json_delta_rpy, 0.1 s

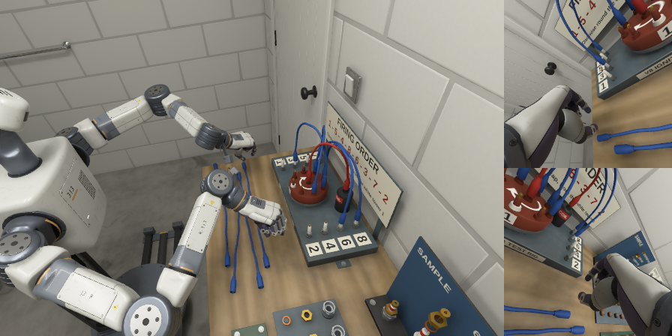R 655 -236 935, 13 -26 -96, 92 -32 21, 14, tips 15 27 125, 15 67 125, 7 43 74, -10 40 66, -22 40 59. L 663 137 923, 13 28 -95, -96 -19 -19, 14, tips 15 -27 124, 15 -67 126, 6 -44 74, -10 -41 65, -21 -40 59. Base. Camera 552 -660 1580, 11 74 -67, 97 -24 -10

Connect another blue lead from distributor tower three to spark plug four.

{"right": {"position": {"x": -7.1, "y": -0.9, "z": -9.0}, "rotation": {"roll": -4.2, "pitch": 2.7, "yaw": 1.5}}, "left": {"position": {"x": -3.6, "y": 6.6, "z": -6.0}, "rotation": {"roll": 4.1, "pitch": 2.0, "yaw": -1.7}}}
